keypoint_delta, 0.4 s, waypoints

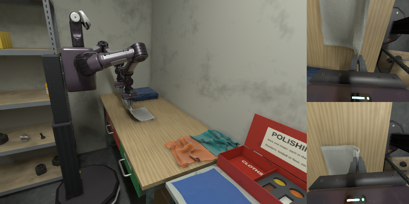R -170 478 1189, 7 100 3, -89 7 -44, 5. L -273 438 1395, 6 100 3, -89 7 -45, 4. Base. Camera 1441, 1 34 94, 100 -3 0

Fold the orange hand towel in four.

R499502500495500497504499501 L499501499503500503495501499 B500500500
